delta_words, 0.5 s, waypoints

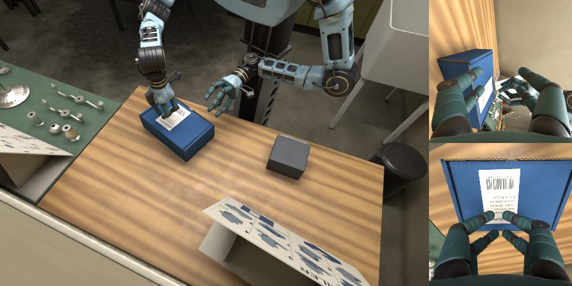R -171 645 548, -1 100 -1, 75 0 -66, 11, tips 18 -17 129, 19 11 128, -19 11 128, -19 -11 128. L -3 628 563, -65 21 -73, -14 -98 -16, 57, tips 19 37 131, 19 -37 131, -19 -37 131, -19 37 131. Base. Camera 776, 0 84 54, 100 0 0

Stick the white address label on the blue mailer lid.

R right 28 down 33 away 31 tipaway 1 open 16t500494502i500511504m500512503r500488503 L right 40 up 10 near 34 tipaway 0 open 1i500500500m500500500r500501500 B500500500
